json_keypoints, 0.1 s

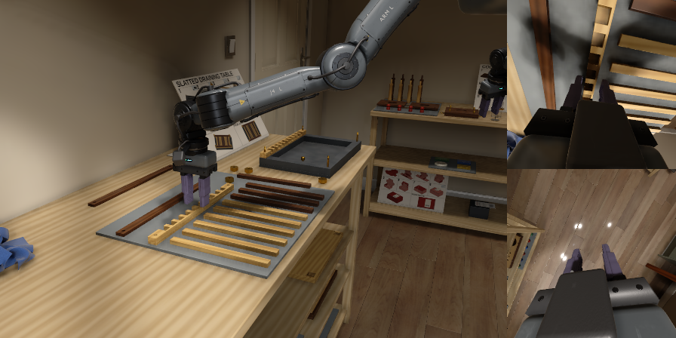R 408 -378 144, 29 -20 -94, -10 -98 18, 40. L 169 756 45, 0 -1 -100, -70 -71 1, 34. Base. Camera -825 956 469, 89 -31 -32, -33 -94 0
{"right": {"points": [372.9, -353.6, 255.8, 411.0, -348.2, 138.2, 404.7, -407.0, 148.8]}, "left": {"points": [169.6, 757.3, 164.9, 150.4, 737.0, 45.1, 188.4, 775.9, 44.8]}, "base": [0.0, 0.0, 0.000]}

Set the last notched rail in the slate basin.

{"right": {"points": [372.9, -353.5, 255.8, 411.0, -348.2, 138.2, 404.7, -407.0, 148.9]}, "left": {"points": [169.4, 756.8, 148.7, 150.5, 737.0, 28.8, 188.5, 775.9, 28.7]}}
